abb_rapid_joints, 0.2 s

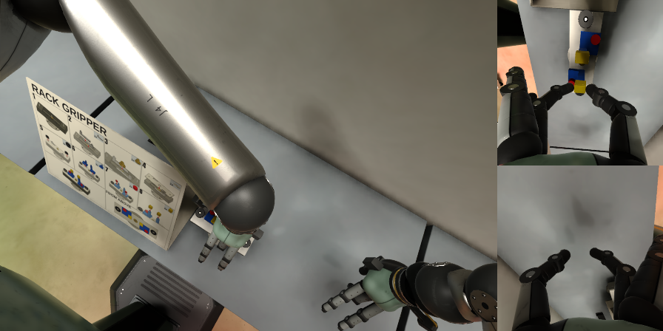R joints 115 77 -125 119 -79 0 -34, 403 -418 1003, -1 0 -100, -96 27 1, 30, tips 0 -25 145, 23 103 129, 0 23 147, -23 103 129. L joints 106 -10 -111 105 -63 12 24, 344 -112 993, -4 1 -100, 100 -1 -4, 18, tips 0 18 144, 23 -88 141, 0 -17 146, -23 -79 144. Torso joints 828. Base. Camera 274 -121 1582, 37 10 -93, 51 -85 11
T_ROB_R: MoveAbsJ [115.3,77.2,-124.5,119.0,-78.9,0.1,-34.3], vmax, fine, tool0;
T_ROB_R: g_MoveTo 29.9;
T_ROB_R: Set_thumb [0.0,-24.7,144.6];
T_ROB_R: Set_index [23.0,103.0,128.9];
T_ROB_R: Set_middle [0.0,22.9,146.7];
T_ROB_R: Set_ring [-23.0,102.7,129.1];
T_ROB_L: MoveAbsJ [105.8,-10.5,-110.9,104.6,-62.6,11.6,23.7], vmax, fine, tool0;
T_ROB_L: g_MoveTo 17.5;
T_ROB_L: Set_thumb [0.0,18.1,143.8];
T_ROB_L: Set_index [23.0,-88.0,140.7];
T_ROB_L: Set_middle [0.0,-17.1,145.8];
T_ROB_L: Set_ring [-23.0,-79.2,144.1];
Set_torso [827.9];
Set_base [0.0,0.0,0.0];

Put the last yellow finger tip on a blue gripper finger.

T_ROB_R: g_MoveTo 29.8;
T_ROB_R: Set_thumb [0.0,-24.6,144.6];
T_ROB_R: Set_index [23.0,103.0,129.1];
T_ROB_R: Set_middle [0.0,23.3,146.7];
T_ROB_R: Set_ring [-23.0,102.7,129.3];
T_ROB_L: MoveAbsJ [106.7,-10.0,-109.9,105.1,-63.1,12.5,23.9], vmax, fine, tool0;
T_ROB_L: g_MoveTo 24.4;
T_ROB_L: Set_thumb [0.0,23.1,143.8];
T_ROB_L: Set_index [23.0,-90.0,139.7];
T_ROB_L: Set_middle [0.0,-21.1,145.8];
T_ROB_L: Set_ring [-23.0,-84.2,142.1];
Set_base [-0.1,0.2,0.0];
